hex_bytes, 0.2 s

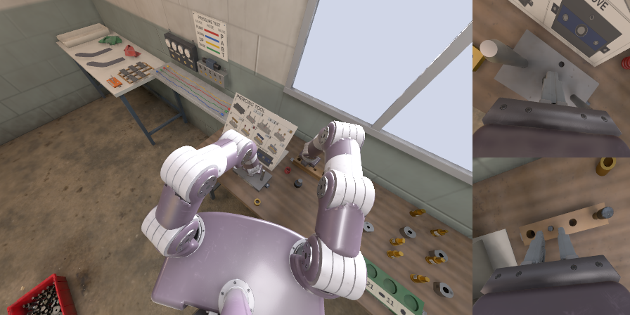R 402 807 495, 32 90 28, 67 0 -74, 28. L 94 836 467, 12 90 41, 96 0 -29, 0. Base. Camera 892, 0 84 55, 100 0 0

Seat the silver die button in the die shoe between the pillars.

8477F88F3800800800B2A84E800786800800800FEF800800800
